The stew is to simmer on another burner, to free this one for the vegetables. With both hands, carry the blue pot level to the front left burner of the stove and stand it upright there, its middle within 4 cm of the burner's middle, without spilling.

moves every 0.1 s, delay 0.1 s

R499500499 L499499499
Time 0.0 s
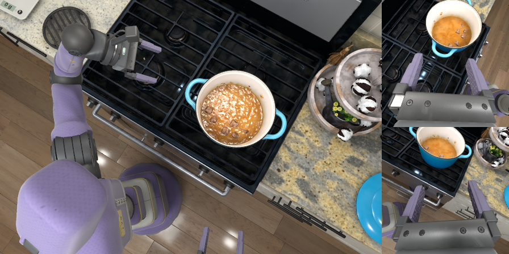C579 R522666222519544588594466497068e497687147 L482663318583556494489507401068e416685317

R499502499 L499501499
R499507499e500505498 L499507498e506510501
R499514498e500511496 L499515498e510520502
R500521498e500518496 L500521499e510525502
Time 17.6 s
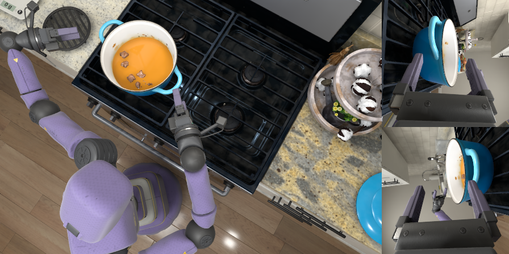C579 R494691307478522595520597483068e510706212 L415701361593522530530409473068e390711297

hold
hold
hold
hold
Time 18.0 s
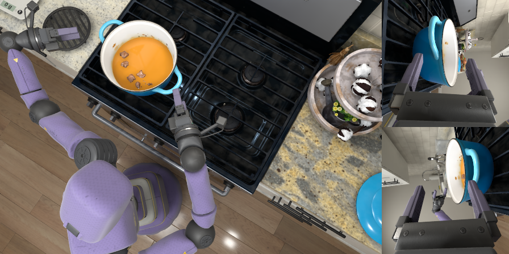C579 R494691307478522595520597483068e510706212 L415701361593522530530409473068e390711297

hold
hold
hold
hold
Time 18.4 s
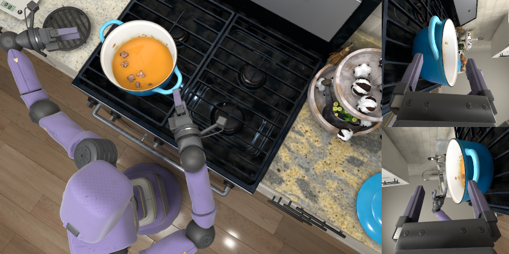C579 R494691307478522595520597483068e510706212 L415701361593522530530409473068e390711297

done
